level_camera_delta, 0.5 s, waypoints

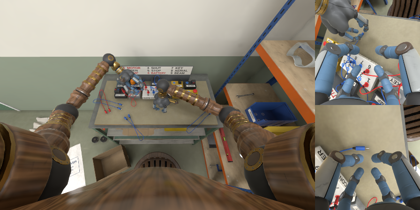R 34 827 448, 0 100 0, -92 0 -40, 34, tips 0 -27 179, 27 0 179, 0 27 179, -27 0 179. L -144 702 539, 63 71 -33, -47 0 -88, 58, tips 0 39 179, 39 0 179, 0 -39 179, -39 0 179. Base. Head 0 60. Camera 919, 0 87 50, 100 0 0

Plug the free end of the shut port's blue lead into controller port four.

R523552491500501500500t500500500i500500500m500500500r501501500 L501500500500500500499t500501500i500500500m500500500r499500500 B500500500 E501500
